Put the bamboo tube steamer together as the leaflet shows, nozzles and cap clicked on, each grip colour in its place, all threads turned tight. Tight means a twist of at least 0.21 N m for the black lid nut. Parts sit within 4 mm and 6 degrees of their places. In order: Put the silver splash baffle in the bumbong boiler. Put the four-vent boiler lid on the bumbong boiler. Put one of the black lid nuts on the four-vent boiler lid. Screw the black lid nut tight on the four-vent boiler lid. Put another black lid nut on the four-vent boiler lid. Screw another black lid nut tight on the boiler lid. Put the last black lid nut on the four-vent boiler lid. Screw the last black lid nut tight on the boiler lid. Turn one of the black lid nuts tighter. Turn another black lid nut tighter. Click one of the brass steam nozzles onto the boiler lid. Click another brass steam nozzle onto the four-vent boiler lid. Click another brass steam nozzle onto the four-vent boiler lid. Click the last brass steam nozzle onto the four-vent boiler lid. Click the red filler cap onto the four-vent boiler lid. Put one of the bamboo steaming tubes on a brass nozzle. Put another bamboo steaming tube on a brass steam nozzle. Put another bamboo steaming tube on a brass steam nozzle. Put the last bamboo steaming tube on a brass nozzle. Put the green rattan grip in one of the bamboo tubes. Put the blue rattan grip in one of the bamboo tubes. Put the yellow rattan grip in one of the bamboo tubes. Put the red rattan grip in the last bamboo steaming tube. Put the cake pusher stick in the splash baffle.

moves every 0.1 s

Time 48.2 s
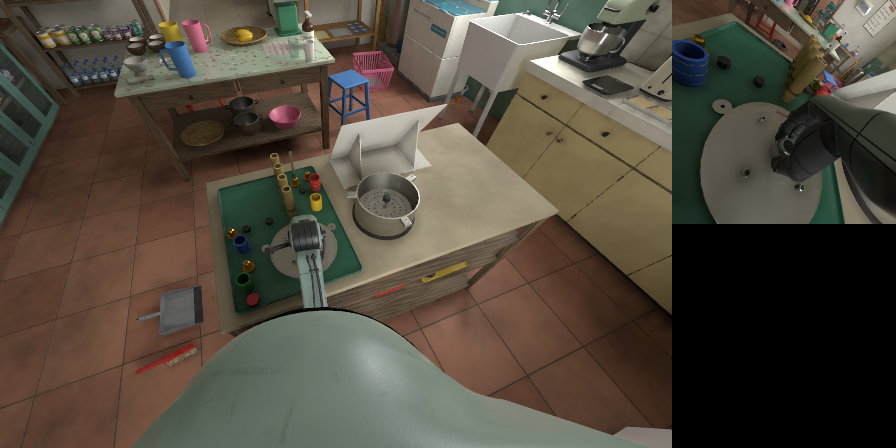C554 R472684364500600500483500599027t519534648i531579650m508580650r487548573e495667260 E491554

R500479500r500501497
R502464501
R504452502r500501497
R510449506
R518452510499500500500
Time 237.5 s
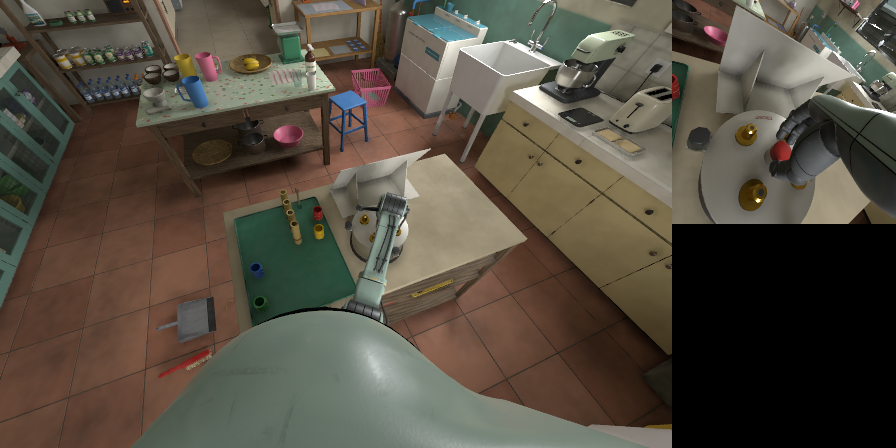C554 R544700402497600501529500596041t519526649i531585650m508587650r486551571e513656291 E491554

Rt500499500r500499506
R500500500t500501500i500499500m500498500r501499506
Rr501498505
Rr501498504
Rr500499502
hold
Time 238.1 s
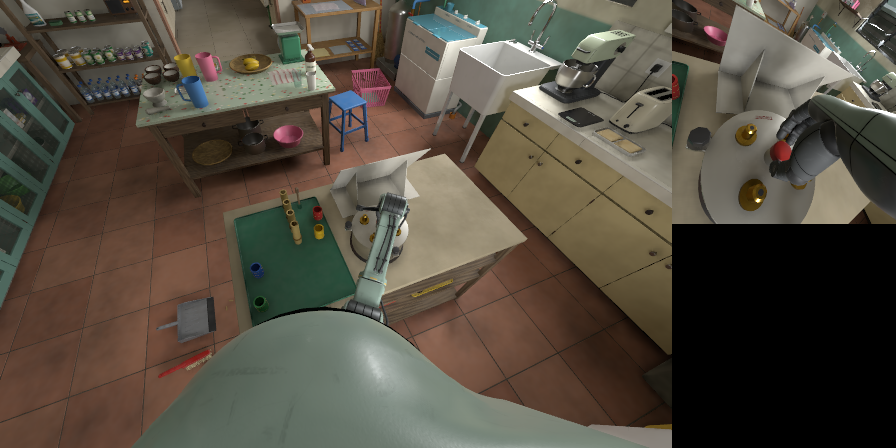C554 R544700402497600501529500596039t519527649i531585650m508585650r487548579e513656291 E491554

R498496500t500497500i500504500m500503500
R494488500500501500500t500494500i500507500m500506500
R484483500
R470483500500502500500
R458485500500502500500
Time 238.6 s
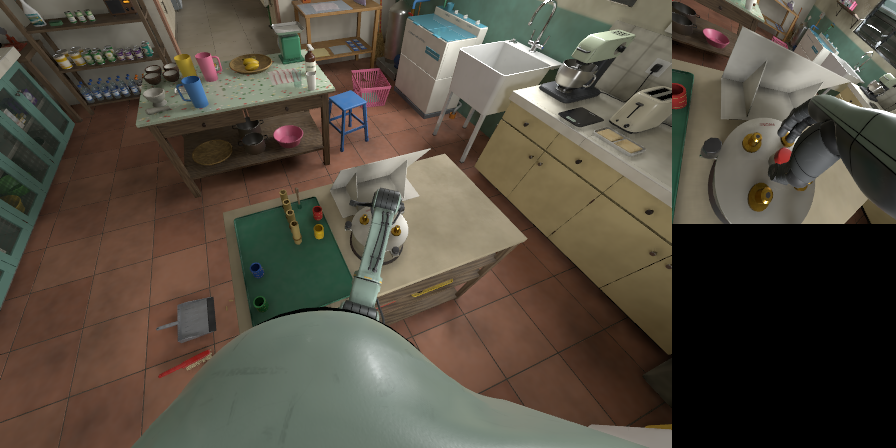C554 R537694403497600502531499595051t519521649i531591650m508591650r487549579e510657291 E491554

R453487500499502499500
R452488500499502499500
R452488500499502500500
R452489500499503500500
R452488500
